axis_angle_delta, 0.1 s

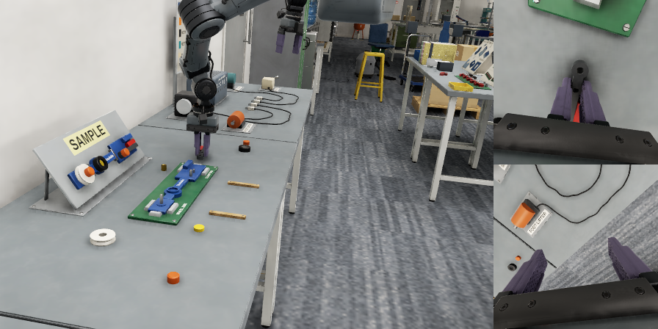R 338 -409 306, 8 3 -100, -38 -92 -6, 94. L 404 180 22, 0 0 -100, 95 30 0, 17. Base. Camera -288 1481 508, 36 -87 -33, -92 -40 6

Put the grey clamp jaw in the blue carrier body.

right position: 0.0 0.0 0.0
left position: -0.1 0.4 3.1; gripper: 0.0
base: 0.0 0.0 0.0
